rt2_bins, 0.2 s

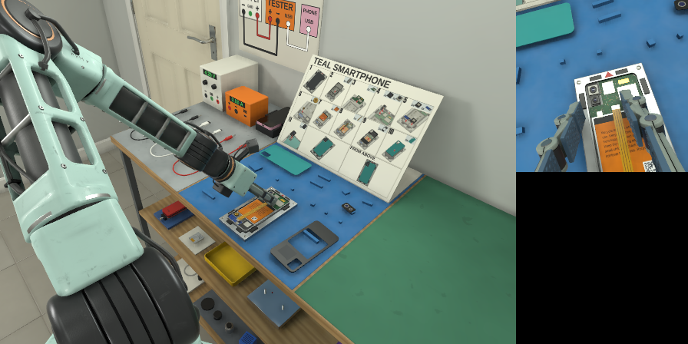R 574 6 37, 53 -36 -77, -52 -85 4, 48. Base. Camera -120 -171 647, 77 21 -60, 26 -96 0

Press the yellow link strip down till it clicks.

0 128 128 128 128 128 128 196 128 128 128
